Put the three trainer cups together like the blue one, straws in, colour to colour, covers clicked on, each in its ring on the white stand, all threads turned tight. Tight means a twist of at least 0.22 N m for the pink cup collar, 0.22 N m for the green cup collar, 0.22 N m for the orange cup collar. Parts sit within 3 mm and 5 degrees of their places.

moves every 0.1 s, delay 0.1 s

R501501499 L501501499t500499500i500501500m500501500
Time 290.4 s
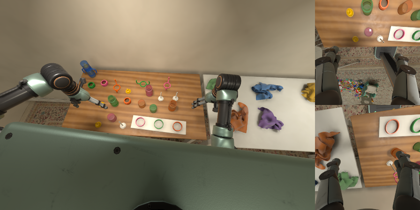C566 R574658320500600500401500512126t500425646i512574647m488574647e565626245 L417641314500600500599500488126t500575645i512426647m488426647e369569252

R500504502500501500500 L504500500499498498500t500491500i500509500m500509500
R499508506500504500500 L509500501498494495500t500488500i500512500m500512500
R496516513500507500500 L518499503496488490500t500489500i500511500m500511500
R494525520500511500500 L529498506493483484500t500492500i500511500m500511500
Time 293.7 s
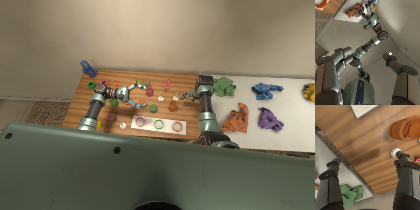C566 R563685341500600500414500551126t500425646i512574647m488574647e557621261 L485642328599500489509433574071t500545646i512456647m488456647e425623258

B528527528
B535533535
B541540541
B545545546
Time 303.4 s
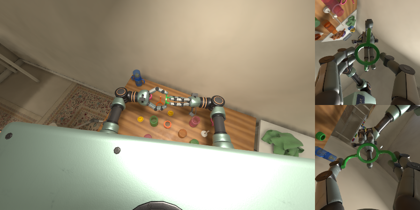C566 R523644325401500512493421439111t500434646i512567646m488558648e570626241 L513645324599500490508433573059t500538646i512462647m488462647e446627254

Lt500496499
Lt500492498i500507499m500507499
Lt500487497i500510498m500510498
hold
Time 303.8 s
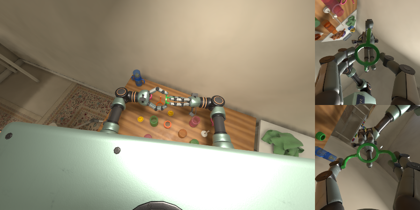C566 R523644325401500512493421439111t500434646i512567646m488558648e570626241 L513645324599500490508433573053t500536645i512465646m488465646e446627254

Rt500503500i500494501 Lt500486497i500511498m500511498
Rt500501500i500498501 L499501499501499499500t500486498
R500501499499500500500t500499500i500501500m500501500
Rt500498500i500502500m500503500 L499501499501500500500
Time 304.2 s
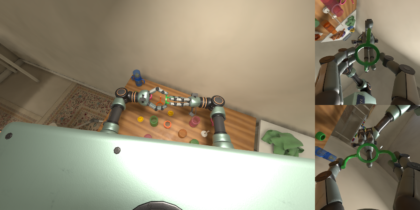C566 R523644325401500512493421439113t500433646i512568646m488558648e570626241 L513645324600499491506432573053t500535645i512465646m488465646e446627253

R501501499501500500500t500497500i500503500m500504500
R503501499501500499500t500496500i500504500m500505500 L496501500
R506502498500499498500t500499500i500494500m500499499 L491502499500500501500
R512506494498498494500t500514500i500487501m500491499 L486508496501501506500
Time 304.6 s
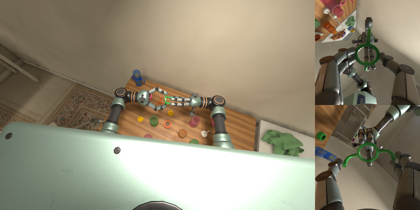C566 R524645325401501512492421439119t500429646i512570646m488562648e571626241 L512645325600500490507432573053t500535645i512465646m488465646e445627253

R517511491496497489500t500514500i500487500 L482516492503503512500
R522518487493497482500t500511499i500488500m500490499 L480525488506504520500
R526523485491496475500t500506499i500488500m500488500 L478533485508505527500
R531526484490497470500t500504500i500488500m500488500 L475537484509505532500
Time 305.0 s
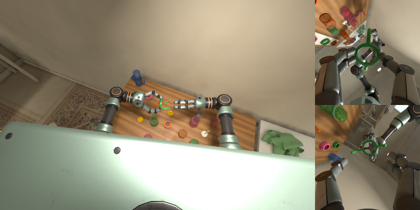C566 R534652320404527506474420446090t500444646i512553647m488549646e578625239 L503656320595528486530432567053t500535645i512465646m488465646e439627250

R536526485489499467500t500505500i500488500m500487500 L470539486510504536500
R541524487489503466500t500507500i500488500m500488500 L462534491511502538500
R545522489490505466500t500509500i500488500m500488500 L455528495511500538500
R545524489491508466500t500510500i500488500m500488500 L447520498511498538500
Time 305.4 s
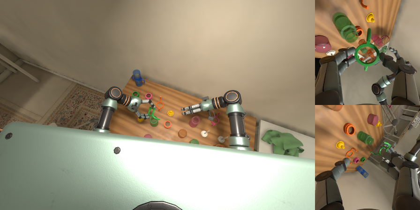C566 R549662315424565501441431457071t500450646i512541647m488536647e583624236 L490670317571570490562445557053t500535645i512465646m488465646e438627245

R542526490492510466500t500510500i500488500m500488500 L445512500510496537500
R539529490494512466500t500509500i500488500m500488500 L447505501509495533500
R534529490495512467500t500512500i500488500m500495500 L454500502508495527500
R529525489496512470500t500512500i500494500m500495500 L466498501506496519500
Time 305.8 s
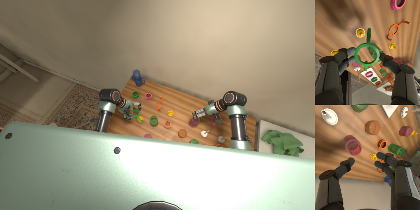C566 R570675311469595501407470477043t500463646i512525647m488522647e580625231 L464674318525597506580476556053t500535645i512465646m488465646e438626236

R525520489497510474500t500512500i500495500 L478498501503497512500
R518514491498507481500t500512500i500496500 L490499500501499506500
R512508494499504488500t500503499i500496499m500496499
R506504497500502494500t500503500i500498500m500499500
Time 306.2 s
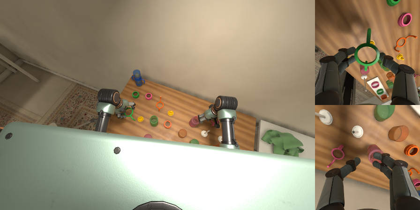C566 R579681308496600500401496489027t500476646i512520647m488520647e573626229 L458673318514599509581484557053t500535645i512465646m488465646e439626235

Rt500502500i500499500m500499500
Rt500506498i500497499m500497499 L500501499
Rt500501500i500499500m500499500
Rt500503499i500497499m500498499
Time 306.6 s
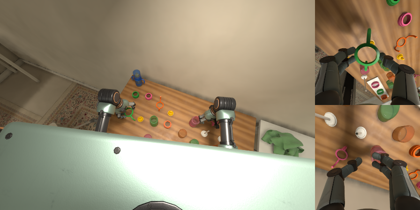C566 R579682307500600500401500490021t500480645i512518646m488517646e571627228 L458673318514599509581484557053t500535645i512465646m488465646e439626234

Rt500500501i500501501m500502501
hold
L500501500
Ri500501500
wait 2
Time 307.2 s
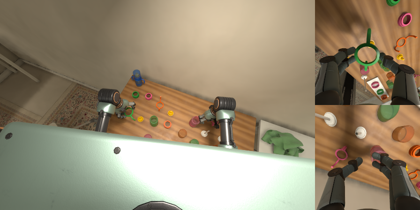C566 R579682307500600500401500490022t500480645i512519647m488518647e571627228 L458673318514599509581484557053t500535645i512465646m488465646e439626235

B499496497
B496484487
B492468475
L505499497501500501500 B489456465
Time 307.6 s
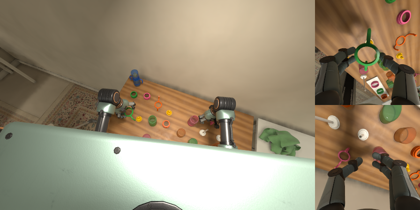C566 R581681307501600499401501490022t500480645i512519647m488518647e573627228 L460674318514599509581483557053t500535645i512465646m488465646e441626234

B488451461
B489455464
B492467474
B496484487
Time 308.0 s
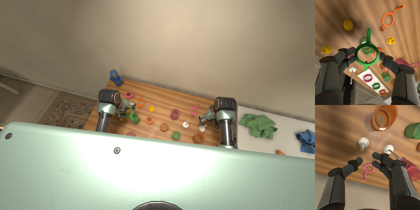C565 R577682308499600500401499490022t500480645i512519647m488518647e567627229 L456673318512599510581484557053t500535645i512465646m488465646e435626235

hold
hold
hold
hold
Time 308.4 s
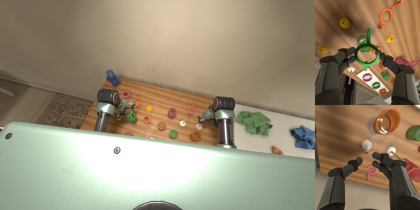C566 R580681307500600500401500490022t500480645i512519647m488518647e573627228 L459674318514599509581483557053t500535645i512465646m488465646e441626234

hold
hold
hold
hold
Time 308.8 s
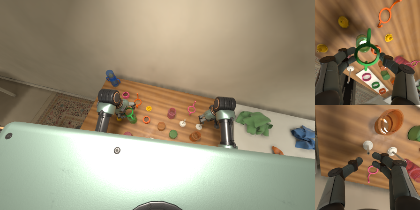C566 R579682307499600500401499490022t500480645i512519647m488518647e570627229 L458673318513599510581484557053t500535645i512465646m488465646e438626235

hold
hold
L501507499
L501514498
